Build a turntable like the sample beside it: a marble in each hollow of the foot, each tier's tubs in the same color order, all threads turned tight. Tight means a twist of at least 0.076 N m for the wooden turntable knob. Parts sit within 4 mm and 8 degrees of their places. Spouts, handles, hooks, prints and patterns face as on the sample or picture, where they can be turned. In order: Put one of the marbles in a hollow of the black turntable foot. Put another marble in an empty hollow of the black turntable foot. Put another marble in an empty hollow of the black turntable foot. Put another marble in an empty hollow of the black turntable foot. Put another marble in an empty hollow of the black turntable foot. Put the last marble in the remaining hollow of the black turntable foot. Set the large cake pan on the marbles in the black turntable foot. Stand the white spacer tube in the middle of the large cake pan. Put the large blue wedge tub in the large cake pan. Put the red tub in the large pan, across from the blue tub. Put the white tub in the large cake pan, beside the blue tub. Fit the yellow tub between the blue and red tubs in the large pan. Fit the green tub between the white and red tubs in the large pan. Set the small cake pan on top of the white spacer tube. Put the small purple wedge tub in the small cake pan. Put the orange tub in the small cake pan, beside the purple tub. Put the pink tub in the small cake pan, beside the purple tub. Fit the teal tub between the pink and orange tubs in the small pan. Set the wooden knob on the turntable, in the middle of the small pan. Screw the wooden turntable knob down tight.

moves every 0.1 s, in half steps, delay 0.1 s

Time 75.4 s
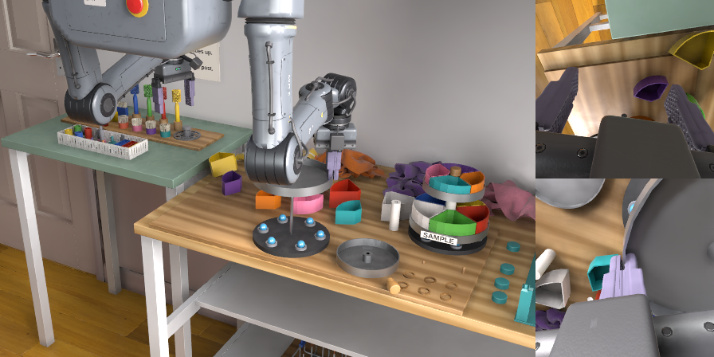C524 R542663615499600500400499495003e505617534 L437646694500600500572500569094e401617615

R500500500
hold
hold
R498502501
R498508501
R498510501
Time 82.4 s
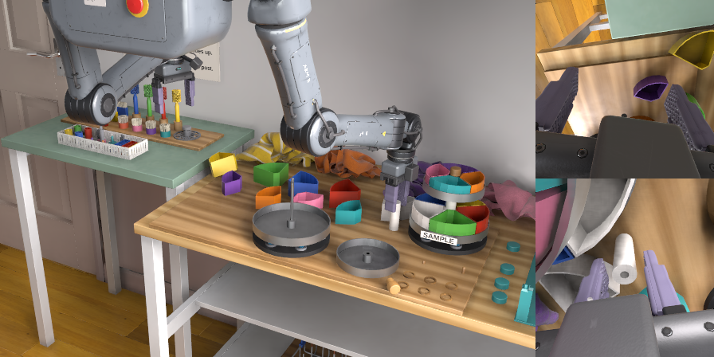C524 R584690628500600500432500426040e524613564 L437646694500600500572500569094e401617615

hold
hold
R500500500500500500460
hold
hold
hold
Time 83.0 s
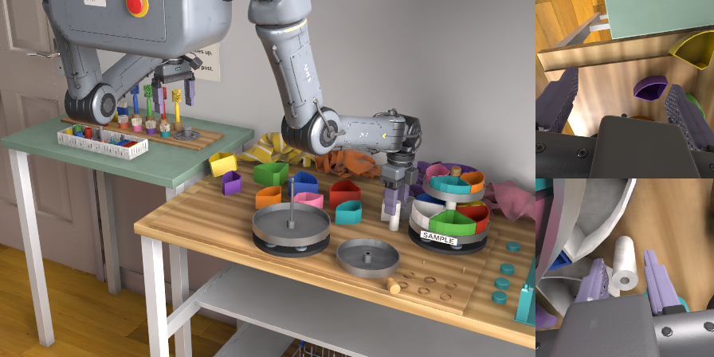C524 R584691628500600500432500426034e524613564 L437646694500600500572500569094e401617615

hold
hold
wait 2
R500484500
R496468498
R476458496
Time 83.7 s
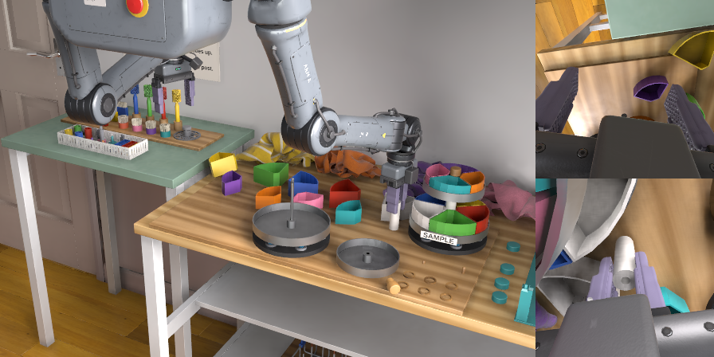C524 R584690628500600500432500426023e524613564 L437646694500600500572500569094e401617615

R454452491
R433448487
R419444483
R414442482
R414442482
